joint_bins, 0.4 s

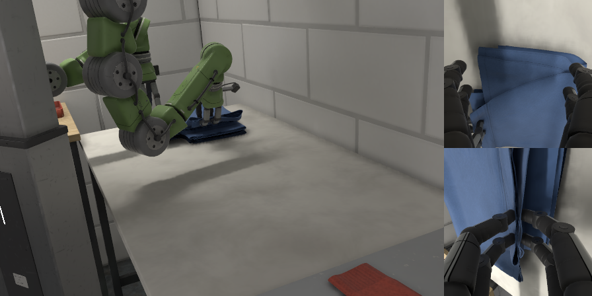R joints 15 -12 20 116 164 133 -99, 463 -164 68, 37 44 -82, -53 -62 -57, 2, tips 18 -8 148, 18 9 148, -18 8 148, -18 -9 148. L joints -30 -29 89 56 112 157 11, 404 13 110, 0 0 -100, 65 76 0, 126, tips 19 74 147, 18 -74 147, -18 -74 147, -18 74 147. Torso joints 673. Base. Camera -718 -906 452, 81 48 -33, 48 -87 -9

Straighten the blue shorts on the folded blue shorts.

132 126 127 129 130 126 125 0 128 128 128 128 128 128 128 128 128 128 128 128 128 128 128 128 128 128 128 255 128 128 128 128 128 128 128 128 128 128 128 128 128 128 128 128
